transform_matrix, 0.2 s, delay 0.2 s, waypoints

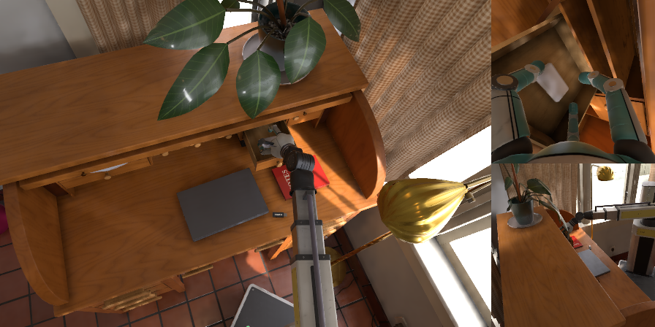R 452 -674 160, 57 -57 -60, -40 -82 40, 73, tips 0 -56 147, 16 10 147, -50 29 147. Camera 327 -16 1254, 13 -41 -90, -90 -43 6
matrix: 0.718 -0.402 0.569 0.452 -0.013 -0.824 -0.566 -0.674 0.696 0.399 -0.597 0.160; gripper: 0.073; thumb: 0.000 -0.056 0.147; index: 0.016 0.010 0.147; middle: -0.050 0.029 0.147

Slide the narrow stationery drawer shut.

matrix: 0.587 -0.476 0.654 0.414 0.114 -0.752 -0.650 -0.642 0.801 0.456 -0.387 0.210; thumb: 0.000 -0.057 0.146; middle: -0.050 0.030 0.147
